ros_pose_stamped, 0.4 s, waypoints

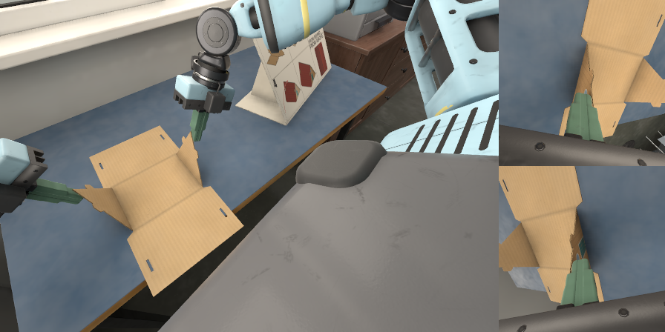R 518 -230 100, 6 44 -89, -13 -89 -45, 0. L 556 20 99, -7 -43 -90, -12 -89 44, 0. Base. Camera 193 -56 428, 42 -46 -79, -74 -67 0
right_pose: {position: {x: 0.5183, y: -0.2302, z: 0.0996}, orientation: {x: -0.971, y: 0.070, z: -0.015, w: 0.229}}
right_gripper: {position: 0.0000}
left_pose: {position: {x: 0.5563, y: 0.0203, z: 0.0988}, orientation: {x: 0.972, y: -0.064, z: -0.021, w: 0.224}}
left_gripper: {position: 0.0000}
base: {forward: 0.0000, left: 0.0000, turn_left: 0.000}

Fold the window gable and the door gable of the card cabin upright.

right_pose: {position: {x: 0.5217, y: -0.2062, z: 0.0965}, orientation: {x: -0.951, y: 0.068, z: -0.020, w: 0.301}}
left_pose: {position: {x: 0.5530, y: -0.0029, z: 0.0949}, orientation: {x: 0.952, y: -0.064, z: -0.024, w: 0.297}}
left_gripper: {position: 0.0010}
base: {forward: 0.0002, left: 0.0000, turn_left: 0.000}
